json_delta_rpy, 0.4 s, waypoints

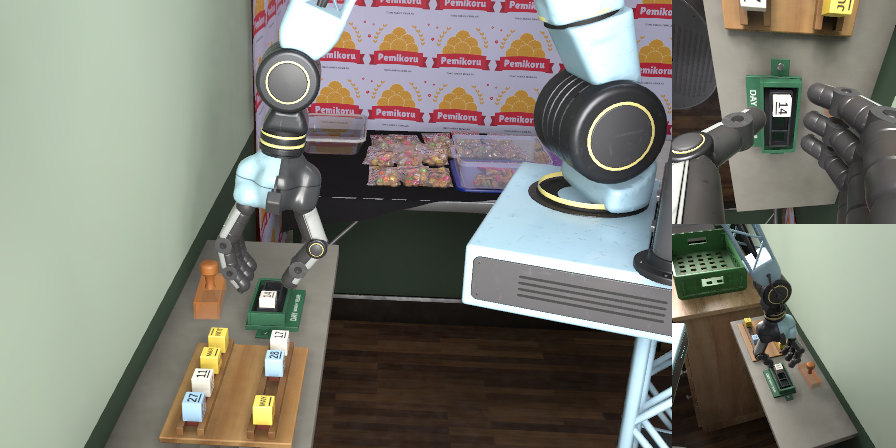R 456 193 79, 10 4 -99, 94 32 11, 38, tips 0 -31 176, 30 31 178, 0 30 178, -30 31 178. Camera -30 1165 599, 34 -86 -38, -93 -38 2

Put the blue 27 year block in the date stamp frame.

{"arm": {"position": {"x": -23.4, "y": 158.8, "z": 11.4}, "rotation": {"roll": -0.4, "pitch": 0.2, "yaw": 0.4}, "thumb": {"thumb_x": 0.0, "thumb_y": -0.6, "thumb_z": 0.0}, "index": {"index_x": 0.0, "index_y": 0.1, "index_z": -0.1}, "middle": {"middle_x": 0.0, "middle_y": 0.9, "middle_z": 0.6}, "ring": {"ring_x": 0.0, "ring_y": 0.1, "ring_z": -0.1}}}
